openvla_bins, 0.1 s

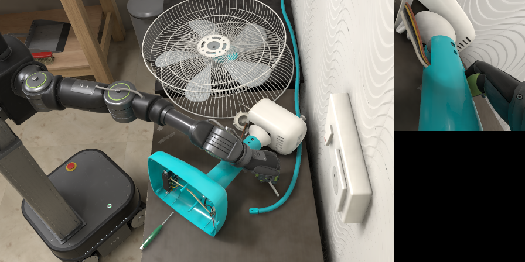R 191 126 1237, 18 72 67, 97 -23 -1, 3, tips 16 38 113, 19 64 112, 6 50 65, -12 46 59, -26 45 54. Camera 1102, -13 -60 -79

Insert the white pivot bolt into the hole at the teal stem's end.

128 128 127 128 128 128 0 128 128 128 128 128 128 128 128 128 128 128 128 128 128 128
